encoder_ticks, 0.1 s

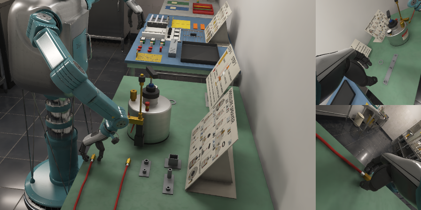R joints 77 54 -123 90 99 -72 -150, 283 -374 15, 0 0 -100, -100 -4 0, 34, tips 15 22 124, 24 71 125, 6 72 125. L joints 121 102 -92 138 98 -72 8, 335 337 384, 0 0 -100, -87 50 0, 39, tips 15 -20 124, 23 -74 126, 6 -74 125. Torso joints 322. Base. Camera 598 -1424 868, -5 88 -48, 99 10 6
2927,2659,649,3073,3179,1225,343,34,15,22,124,24,71,125,6,72,125,3429,3211,998,3617,3166,1231,2139,39,15,-20,124,23,-74,126,6,-74,125,322,0,0,2048

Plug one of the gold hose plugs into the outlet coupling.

2925,2658,648,3071,3179,1226,342,24,15,27,124,24,66,125,6,66,125,3429,3210,998,3617,3166,1231,2140,40,15,-20,124,23,-74,125,6,-74,125,322,0,0,2048
